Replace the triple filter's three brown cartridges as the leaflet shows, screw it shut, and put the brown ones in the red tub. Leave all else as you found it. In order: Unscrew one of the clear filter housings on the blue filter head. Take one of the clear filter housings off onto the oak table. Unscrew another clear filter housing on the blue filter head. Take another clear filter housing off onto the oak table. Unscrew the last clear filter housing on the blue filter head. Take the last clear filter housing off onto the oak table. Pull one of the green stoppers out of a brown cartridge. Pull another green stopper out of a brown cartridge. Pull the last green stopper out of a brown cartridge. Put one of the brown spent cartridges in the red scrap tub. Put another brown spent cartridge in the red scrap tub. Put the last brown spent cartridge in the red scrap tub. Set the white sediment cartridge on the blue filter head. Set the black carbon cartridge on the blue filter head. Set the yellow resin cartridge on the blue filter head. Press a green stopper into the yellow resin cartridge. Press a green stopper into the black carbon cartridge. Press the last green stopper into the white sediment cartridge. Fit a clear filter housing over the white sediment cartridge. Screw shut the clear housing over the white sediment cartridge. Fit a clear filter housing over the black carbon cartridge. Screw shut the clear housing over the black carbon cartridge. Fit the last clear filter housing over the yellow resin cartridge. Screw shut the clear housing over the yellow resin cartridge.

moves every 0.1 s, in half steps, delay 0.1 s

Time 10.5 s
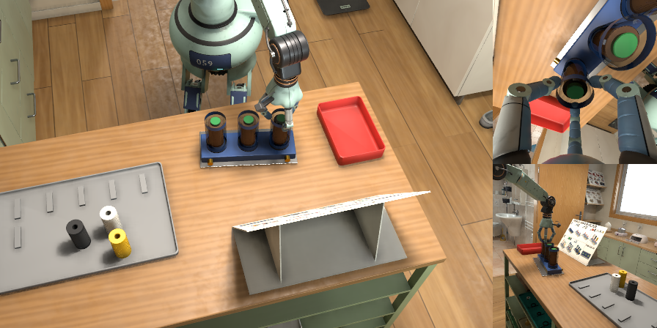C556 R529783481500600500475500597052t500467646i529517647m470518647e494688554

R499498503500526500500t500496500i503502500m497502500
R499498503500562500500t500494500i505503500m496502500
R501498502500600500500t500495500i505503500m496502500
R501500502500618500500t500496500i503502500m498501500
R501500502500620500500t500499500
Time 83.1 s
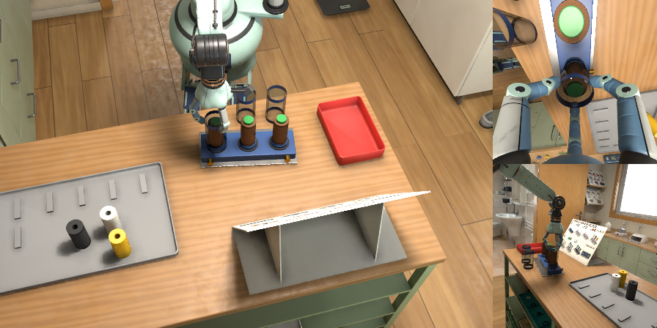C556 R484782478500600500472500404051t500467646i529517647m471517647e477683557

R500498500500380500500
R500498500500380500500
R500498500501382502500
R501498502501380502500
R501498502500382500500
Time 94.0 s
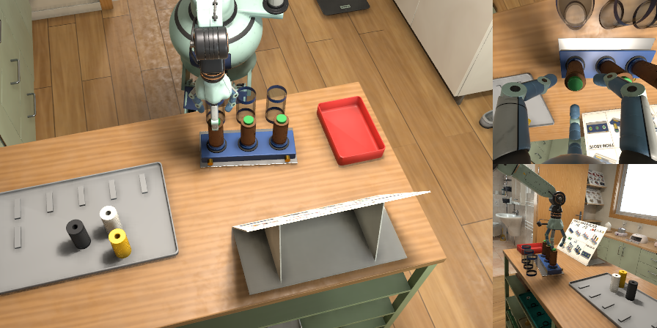C556 R484777479500600500590500456064t500460646i535520647m465520647e477682559

Rt500512500i490494500m511494500
R500502500t500512500i490494500m511494500
Rt500507500i493496500m507496500
R498504501t500507498i491495497m510495497
R498506501t500503500i496498500m503498500
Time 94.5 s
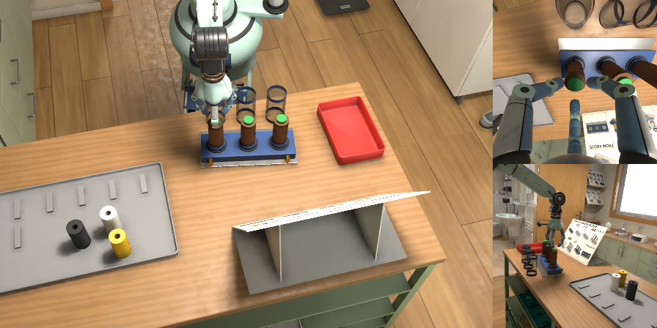C556 R484778479500600500590500456038t500473646i524514646m477513647e477682559

R500506500t500507498i491495497m509495496
R500508500t500513495i484491493m516491492
R500512500t500502500i497498499m503498499
R500514500t500495502i505503503m494503503
R500516500
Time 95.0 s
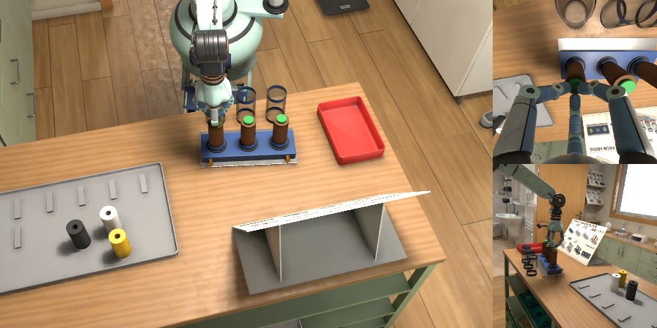C556 R484780479500600500590500456019t500480645i515508644m486508643e477683558

R500514500t500495502
R500510500m497502501
R500504500
R500502500
Rm499501501
hold
Rt500505500i495497500m503499501
Rm503498501
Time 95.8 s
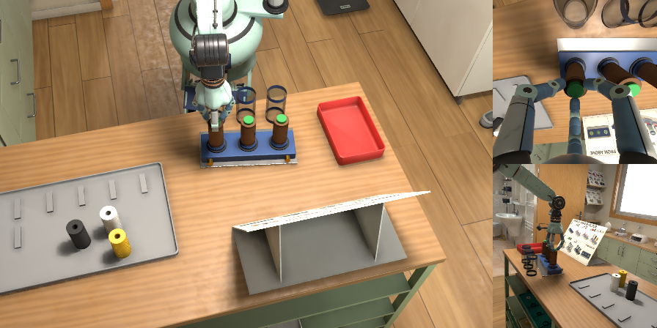C556 R484782479500600500590500456032t500475647i521512647m480512646e477683557

Rt500505500m503498501
Rt500505500i499500499m504498500
Rt500501500i497499499m501500500
Rt500502499i494497498m503498499
hold
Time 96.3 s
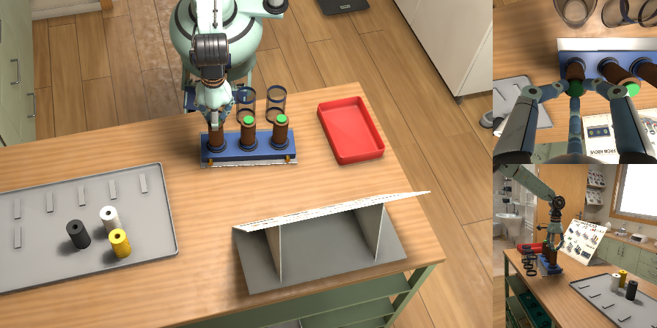C556 R484782479500600500590500456026t500481647i519511647m482511647e477683557

Ri495497498
Rm503499499
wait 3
R500502500
R500500500
R500496500
R500490500
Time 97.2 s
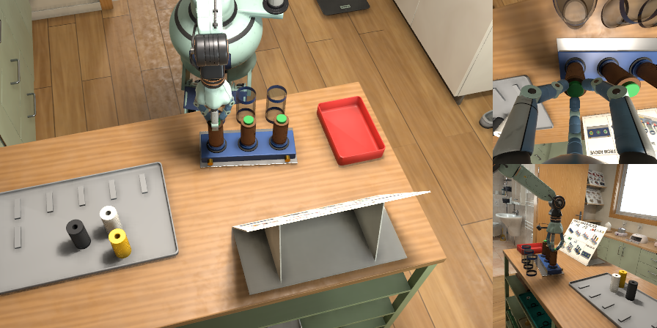C556 R484782479500600500590500456025t500480647i519510647m482510647e477683557

R500486500
R500486500
R500486500
hold
hold
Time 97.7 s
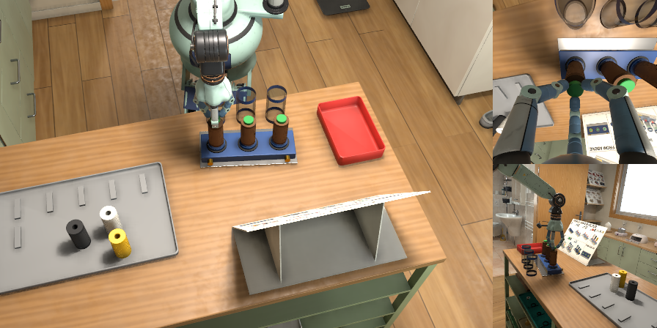C556 R484779479500600500590500456025t500480647i518510647m482510647e477682558

R499498503
R497486516
R498476537
R496484569
R494502595
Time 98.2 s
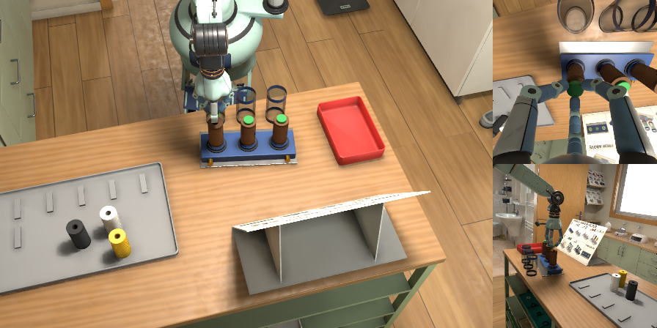C556 R483776484500600500590500456025t500480647i518510647m482510647e476678566

R494520606
R494532599
R494538570
R496538539
R499532517
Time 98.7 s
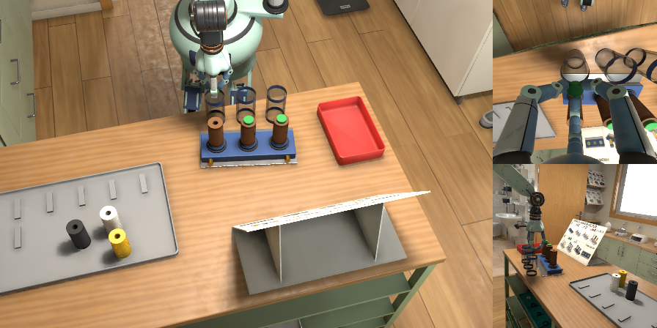C556 R482783508500600499590500456025t500480647i518510647m482510647e475672580

R500522506
R500510500
R500504500
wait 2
Rt500501499i498499499m501499499
Rt500501500i500500501m501500500
Rt500498500i502501500m498501500
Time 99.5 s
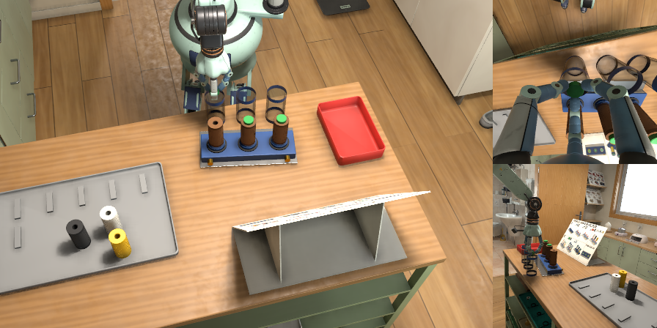C556 R482786509500600500590500456025t500480646i518510647m481510647e475672579

Rt500495500i504502500m496502500
Rm496502500
Ri503502500m498501500
hold
hold
R500498500
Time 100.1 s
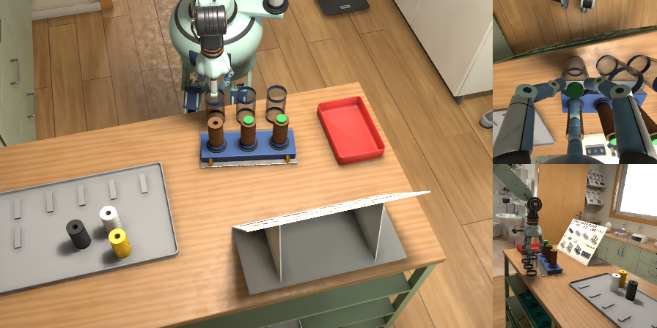C556 R482787509500600500590500456034t500475646i522512647m478512647e475672579

hold
R502486499
R503464497
R515450482
R535450459
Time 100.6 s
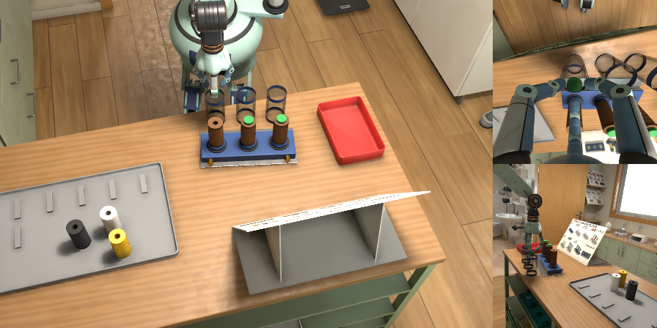C556 R483780507500600500590500456034t500475646i522513647m478512647e475672581

R553462438
R565478423
R569494417
R570504419
R561512431
